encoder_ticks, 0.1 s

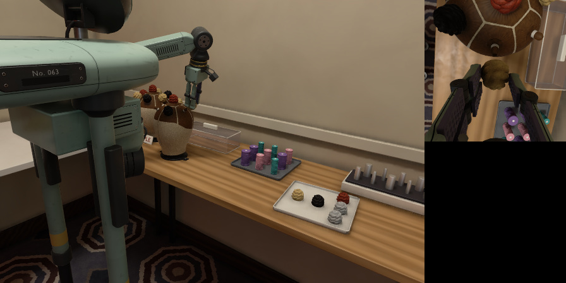R joints -69 120 68 98 71 107 46, 680 133 261, 12 23 -97, 98 14 15, 37. Torso joints 580. Base. Camera -214 -633 518, 75 56 -34, 61 -79 3
1266,3416,2827,3161,2859,3265,2571,37,580,0,0,2048

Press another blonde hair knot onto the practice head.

1262,3417,2830,3165,2866,3264,2568,26,580,0,0,2048
